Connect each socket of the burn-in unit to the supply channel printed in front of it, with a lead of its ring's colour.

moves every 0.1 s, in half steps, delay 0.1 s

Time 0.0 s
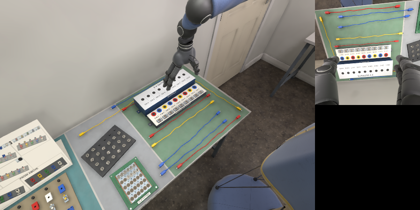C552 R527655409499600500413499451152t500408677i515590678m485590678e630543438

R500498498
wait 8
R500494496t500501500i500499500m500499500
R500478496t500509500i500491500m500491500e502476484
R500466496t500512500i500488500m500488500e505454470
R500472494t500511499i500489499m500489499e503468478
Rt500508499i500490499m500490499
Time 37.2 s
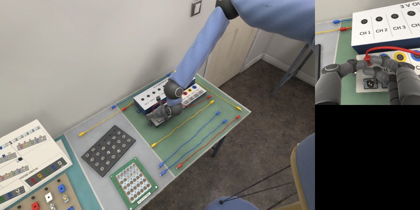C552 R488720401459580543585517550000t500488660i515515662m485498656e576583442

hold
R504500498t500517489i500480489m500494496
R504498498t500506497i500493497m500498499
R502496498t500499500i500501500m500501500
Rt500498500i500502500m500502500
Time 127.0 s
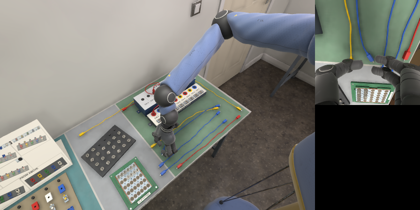C552 R500719347486599491563501422024t500478659i515527664m485521660e576602436

R561454540518432487500
R567474546518422483500e500464510
R569482548515418480500
R574486552513418478500
R578488554511420478500
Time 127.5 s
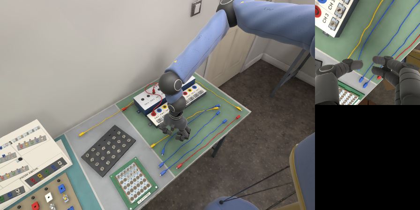C552 R516707360500600500596500473021t500478659i515521661m485521660e579591441

R580490556509418476500
R580494558507418472500e504468510
R580496560503420470500e494446510
R578496560499422468500e492442508
R580498562497422466500e492446506
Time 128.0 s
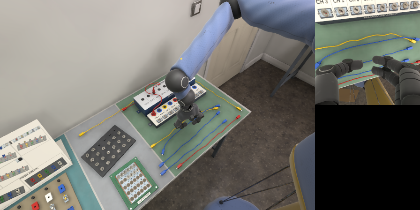C552 R538706376517598513586478546021t500478659i515521661m485521660e581582444

R580498562495422464500e490450504
R580500562491424462500e488456500
R578502560489426460500e486466498
R574508560487426458500e484474498
R572514558485430456500e480488495
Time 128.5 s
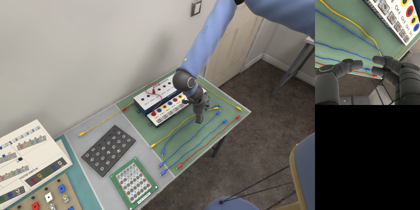C552 R559706393534591526524465591021t500478659i515521661m485521660e579569445

R572524556485440460500e490502496
R572536552487454468500
R563544540493474482500
R551546529498490494500
R537540517
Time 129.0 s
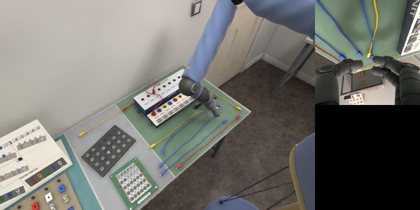C552 R578715408546582534469478593021t500478659i515521661m485521660e579571445

R524528509
R510514504
hold
R502498498
hold
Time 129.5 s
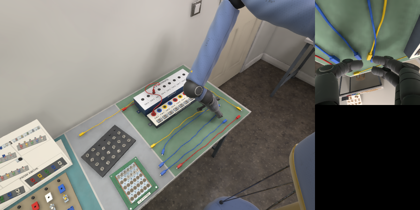C552 R584722412546582535468479592021t500478659i515521661m485521660e582574445

hold
hold
R508498510496502506500
R513498522492504512500e579474524
R517500526489506518500e605464527
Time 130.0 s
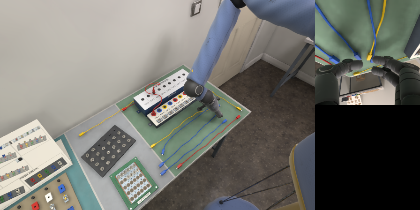C552 R584722413545583534469479593021t500478659i515521660m485521660e586574447

R515502522485508522500e631466526
R516506514485508522500e635480518
R512508508489506518500e616494511
R508504506494504510500
hold
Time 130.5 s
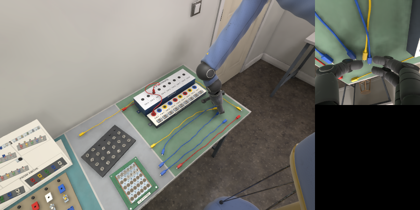C552 R587724418531593521478486596021t500478659i515521660m485521660e615567452

hold
hold
hold
hold
hold
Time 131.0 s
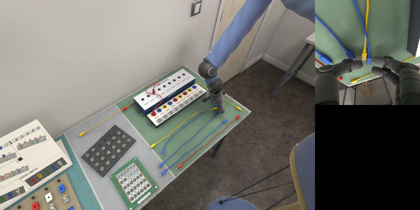C552 R588725419530593520479486597021t500478659i515521660m485521660e619567452

hold
hold
R502498498
R506502498498498502500
R508504500e522506499
R508504502e518508499
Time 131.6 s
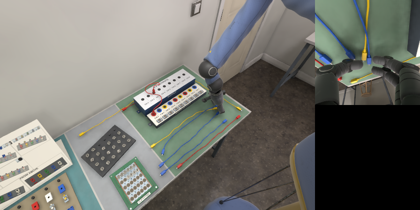C552 R588725419530594519478487597021t500478659i515521660m485521660e620567452

R506504502e512506500
R506506500e512508500
R506506500e512508500
hold
R500496498t500499501
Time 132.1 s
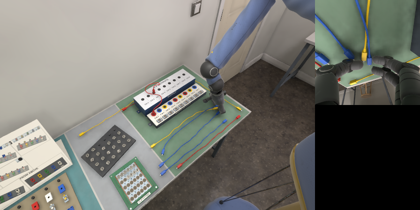C552 R590727419529594519478487597020t500478658i515521660m485521660e623569452

hold
Rt500499501
hold
Rt500499501
hold
R496494498500502498500
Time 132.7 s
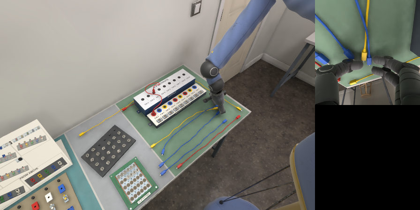C552 R590727419529594519478487597021t500478658i515521660m485521660e623569452

R486492498502504496500
R476490497504508490500
R470490497509516478500
R470490497513524470500
R478492497515526466500
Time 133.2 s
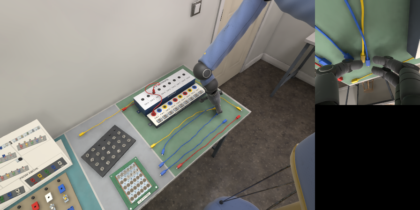C552 R585725419538590519484486598021t500477659i515521660m485521660e610571451

R490494496515522468500
R498496498515518472500
R506498498513514478500
R508502498510510484500e443518480
R508502500506506490500e462504487
